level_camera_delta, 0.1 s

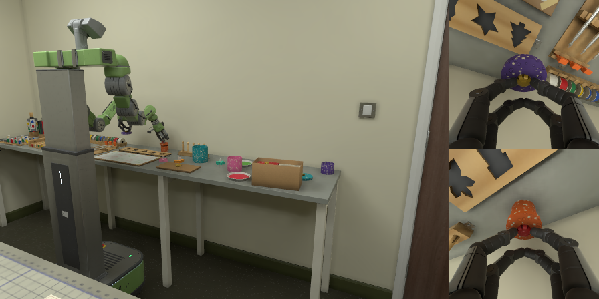R -456 458 2313, 37 89 26, -58 0 82, 19, tips 19 -17 146, 18 18 145, -18 5 141, -18 -5 141. L -767 386 2382, 4 93 37, -100 0 9, 19, tips 19 17 145, 18 -18 145, -18 -5 141, -18 5 141. Base. Camera 544, 0 22 97, 100 0 0

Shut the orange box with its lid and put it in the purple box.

R505508503500500500485t500524489i499463480m500479487r500521487 L500500500500500500485t500474487i500536481m500520487r500480487 B500500500
